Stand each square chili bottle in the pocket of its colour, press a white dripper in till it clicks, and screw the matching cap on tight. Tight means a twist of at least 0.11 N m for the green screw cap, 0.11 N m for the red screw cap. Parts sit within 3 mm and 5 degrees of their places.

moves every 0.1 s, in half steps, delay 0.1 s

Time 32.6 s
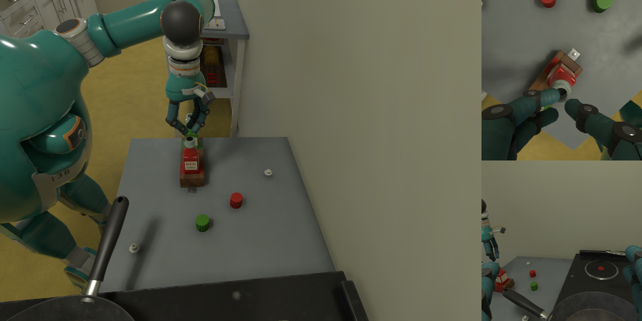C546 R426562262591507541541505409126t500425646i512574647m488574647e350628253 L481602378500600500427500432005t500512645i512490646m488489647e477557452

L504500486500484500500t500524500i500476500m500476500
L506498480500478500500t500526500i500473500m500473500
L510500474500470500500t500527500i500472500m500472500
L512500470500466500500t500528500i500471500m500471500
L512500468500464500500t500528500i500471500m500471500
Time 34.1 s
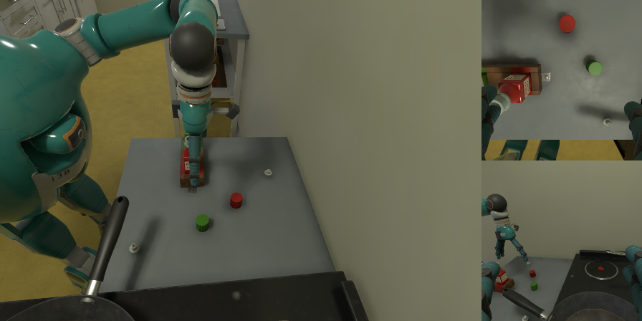C546 R426562262591507541541505409126t500425646i512574647m488574647e350628253 L489603356500600500509500400126t500575645i512426646m488426647e478554429

L500514464500464500500e496498464
L500514462500462500500e494498464
L500514462500462500500e492500464
L500516464500462498500
L500514464500462498500
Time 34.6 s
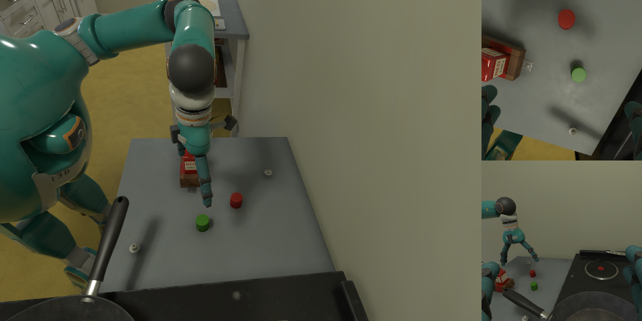C546 R426562262591507541541505409126t500425646i512574647m488574647e350628253 L489608346499600501543501410126t500575645i512426646m488426647e476555419

L500518464500462500500
L496520466500464500500
L492524470500464500500
L490526472500462498500
L488530476500462498500
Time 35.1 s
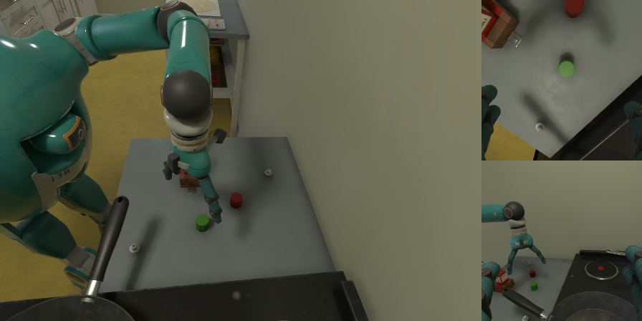C546 R426562262591507541541506409126t500425646i512574647m488574647e350628253 L488613336500600501572501431126t500575645i512426646m488426647e474556409

L484532476498464500500
L484534476498464500500
L482534478500462500500
L482534478500462500500
L484532478500464500500
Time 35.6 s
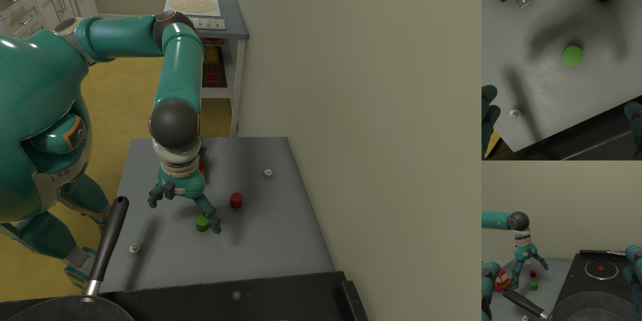C546 R426562262591507541541505409126t500425646i512574647m488574647e350628253 L484621329500600500592500461126t500575645i512426646m488426647e473560403

L484532478500464500500
L484532478500464500500
L484530482500468500500
L488524486500474500500
L492516488500482500500
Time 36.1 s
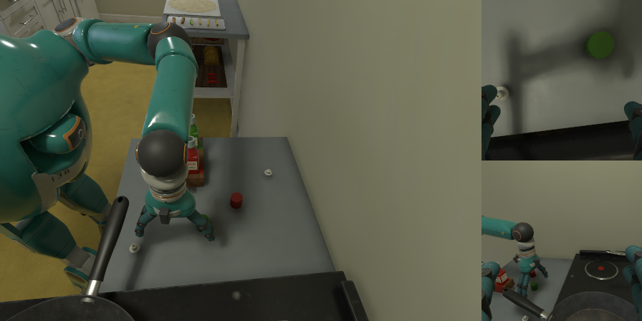C546 R426562262591507541541505409126t500425646i512574647m488574647e350628253 L480630324500600500600500493126t500575645i512426646m488426647e471563397

L496510492500490500500
L496506498500496500500
L498502500
hold
hold
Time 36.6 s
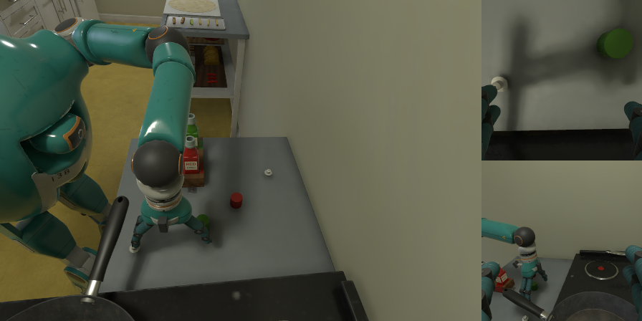C546 R426562262591507541541505409126t500425646i512574647m488574647e350628253 L478633322500600500600500503126t500575645i512426646m488426647e470564395

hold
L498500500500500498500
L498504500
L496506502
L494508502
L494508502
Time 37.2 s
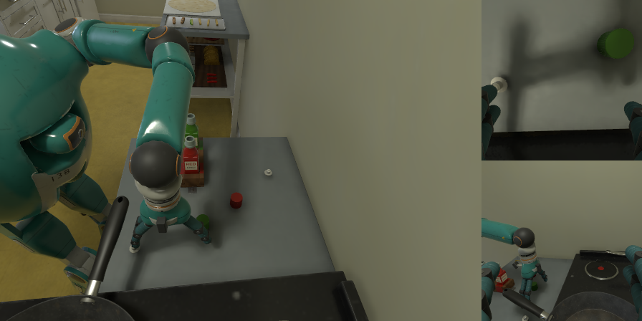C546 R426562262591507541541505409126t500425646i512574647m488574647e350628253 L478634322501600500600499503126t500575645i512426646m488426647e470564396

L492508502
L492508500
L494508500
L494508502
L494508502
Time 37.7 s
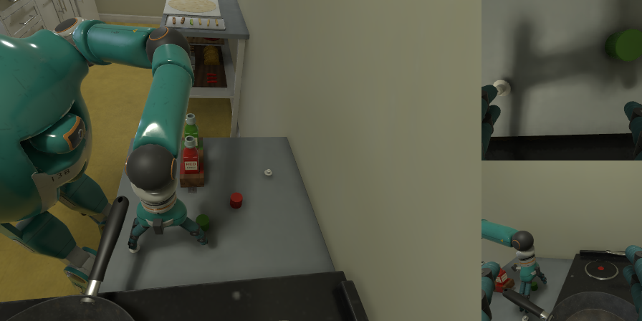C546 R426562262591507541541505409126t500425646i512574647m488574647e350628253 L476636322501600500600499503126t500575645i512426646m488426647e470565396

L492508502
L492508500
L494508500
L492508500
L492508500
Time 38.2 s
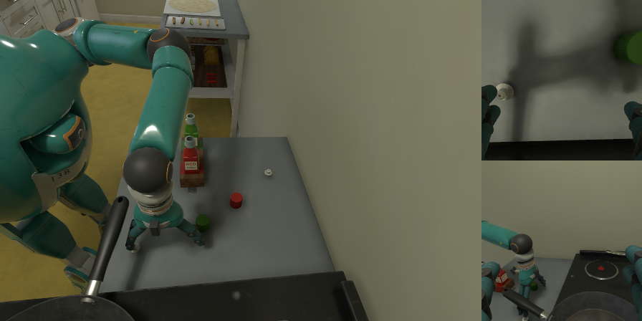C546 R426562262591507541541505409126t500425646i512574647m488574647e350628253 L474638323501600500600499503126t500575645i512426646m488426647e471566396

L492506500
L492506500
L492508500
L492508500
L492506500
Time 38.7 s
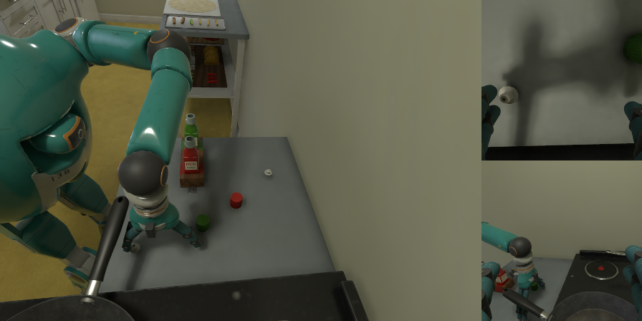C546 R426562262591507541541505409126t500425646i512574647m488574647e350628253 L472640323501600500600499503126t500575645i512426646m488426647e471566396

L492506500
L494508500
L496510500
L498510500
L500508500
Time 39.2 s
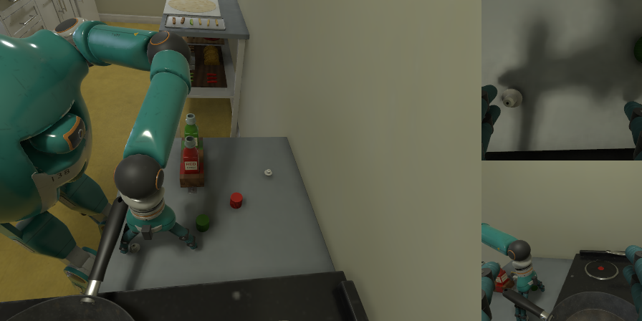C546 R426562262591507541541505409126t500425646i512574647m488574647e350628253 L470642322501600500600499503126t500575645i512426646m488426647e471567395

L502508500
L502506500
L500506500
L500506500
L500506500
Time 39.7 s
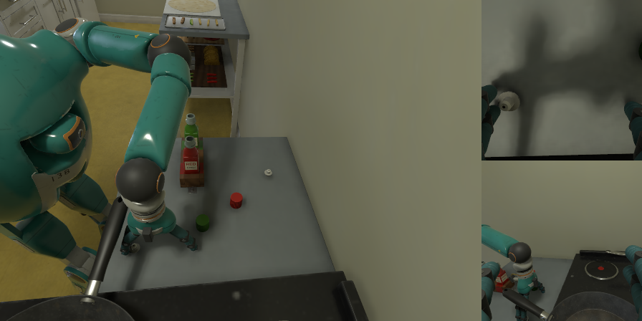C546 R426562262591507541541505409126t500425646i512574647m488574647e350628253 L470644322500600500600500503126t500575645i512426646m488426647e471568395

L500504500
L500504500
L500506500
L500506500
L500504500
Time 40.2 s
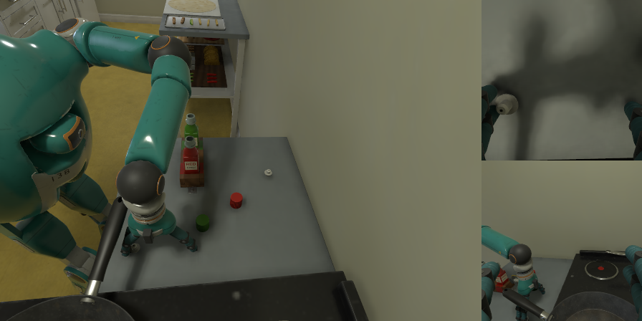C546 R426562262591507541541505409126t500425646i512574647m488574647e350628253 L470646322500600500600500503126t500575645i512426646m488426647e471569395

L500504500
hold
L500500500
Li500501501
Lt500499501
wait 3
L500498500
L500496500500498500500t500498500i500502500m500501501
Lt500496501i500504501m500504501
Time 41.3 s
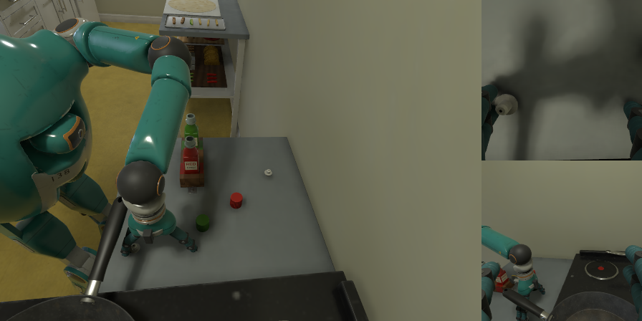C546 R426562262591507541541505409126t500425646i512574647m488574647e350628253 L470645322500600500600500503126t500575646i512426647m488426646e471569395

Lt500492503i500506502m500507503
Lt500490503i500507502m500509502
Lt500501499i500499499m500499499
L502500500t500500499i500500499m500499500
Lt500496501i500503501m500502501
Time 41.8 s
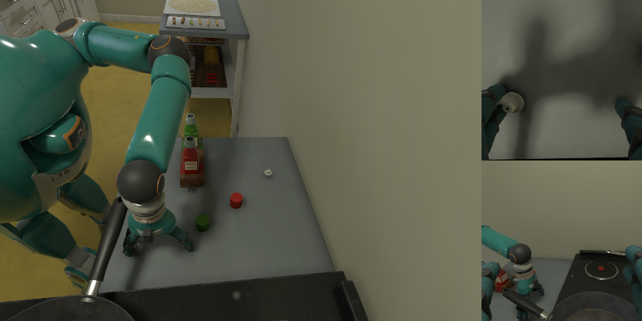C546 R426562262591507541541505409126t500425646i512574647m488574647e350628253 L470645322501600500600499504117t500567648i512433649m488433649e471569395

L502500500t500492502i500506502m500506502
L504500500i500506501m500507501
hold
L504502500t500497500i500503500m500503500
Lt500496500i500502500m500502500
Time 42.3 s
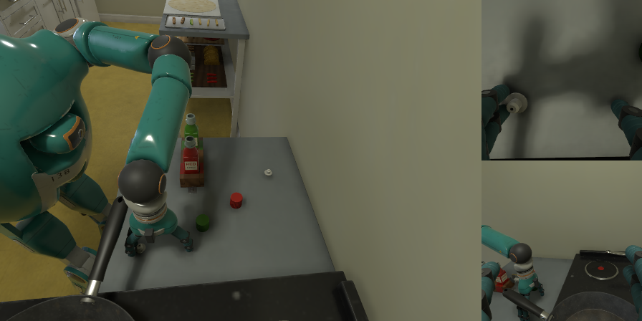C546 R426562262591507541541505409126t500425646i512574647m488574647e350628253 L471645322501600500600499504108t500562649i512437649m488437649e471569395

L504502500i500502500m500503500
Lt500496500i500503500m500504500
L502502500t500496499i500503499
L504502500t500496499i500503499m500504499
Lt500496499i500503499m500504499
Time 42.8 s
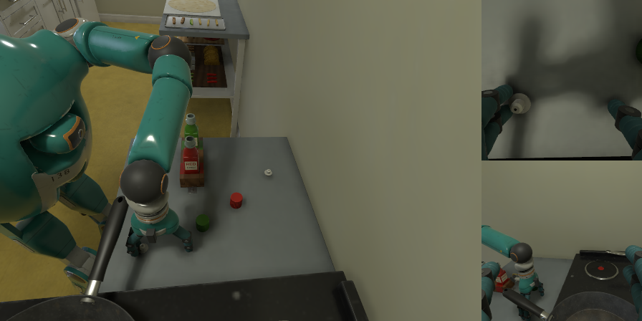C546 R426562262591507541541505409126t500425646i512574647m488574647e350628253 L472645322501600500600499504100t500558649i512441649m488440649e471569395

L504502500t500495499i500504499m500506499
Lt500495500i500504500m500505500
L504500500t500494499i500505500m500506500
Lt500494499i500505500m500506500
L504500500t500495499i500505499m500506499
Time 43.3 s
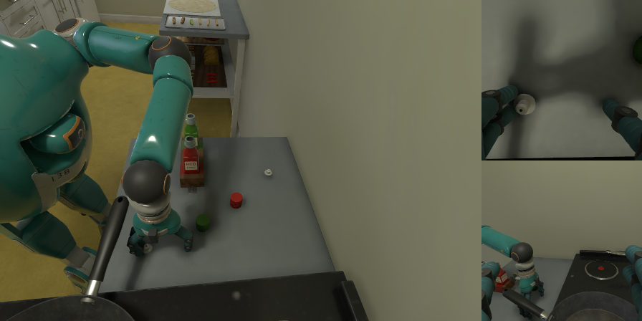C546 R426562262591507541541505409126t500425646i512574647m488574647e350628253 L473645322500600500600500504088t500552647i512447648m488446648e471569395

Lt500499499i500503499m500503499
L504500500t500496499i500505499m500505499
L504500500
Lt500502500i500502500m500502500
L502500500t500496500i500505500m500505500
